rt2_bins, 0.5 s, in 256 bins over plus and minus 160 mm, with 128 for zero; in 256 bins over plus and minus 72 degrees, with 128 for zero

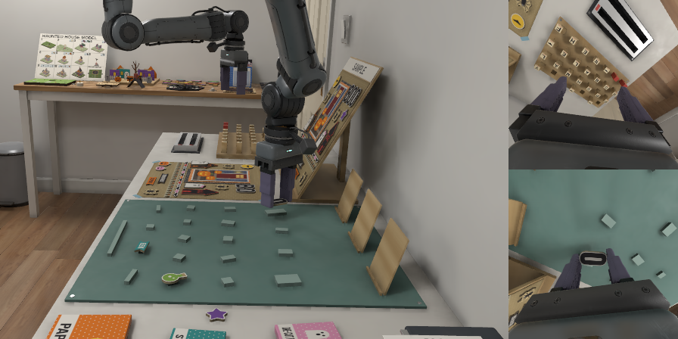R 194 -354 855, 0 0 -100, -97 -23 0, 48. L 430 259 993, 0 0 -100, 0 100 0, 94. Base. Camera -387 -1173 1214, 52 81 -29, 85 -53 4

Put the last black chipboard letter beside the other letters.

0 143 226 119 128 128 91 138 128 128 128 128 128 128 0 128 128 128
